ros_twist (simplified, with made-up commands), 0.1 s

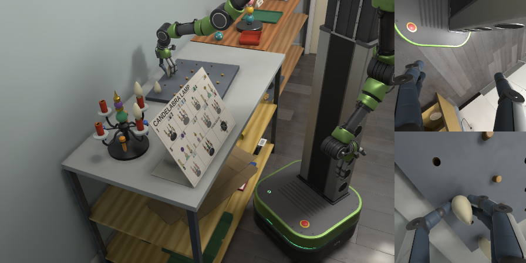R 376 -731 833, -7 24 -97, -27 93 26, 26, tips 0 -23 144, 12 21 146, -12 20 146. L 20 221 665, -39 0 -92, -92 0 39, 126, tips 0 75 145, 12 -74 147, -12 -74 147. Base. Camera 1131 872 1810, -38 -68 -62, -84 53 -7

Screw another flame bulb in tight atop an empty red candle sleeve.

right_twist: {linear: {x: 0.004, y: 0.003, z: -0.001}, angular: {x: 0.00, y: 0.00, z: 0.00}}
right_gripper: {position: 0.011}
right_thumb: {thumb_x: 0.000, thumb_y: 0.000, thumb_z: 0.000}
right_index: {index_x: 0.000, index_y: 0.000, index_z: 0.000}
right_middle: {middle_x: 0.000, middle_y: 0.000, middle_z: 0.000}
left_twist: {linear: {x: 0.000, y: 0.000, z: 0.000}, angular: {x: 0.00, y: 0.00, z: 0.00}}
left_gripper: {position: 0.126}
left_thumb: {thumb_x: 0.000, thumb_y: 0.000, thumb_z: 0.000}
left_index: {index_x: 0.000, index_y: 0.000, index_z: 0.000}
left_middle: {middle_x: 0.000, middle_y: 0.000, middle_z: 0.000}
cmd_vel: {linear: {x: 0.000, y: 0.000}, angular: {z: 0.00}}
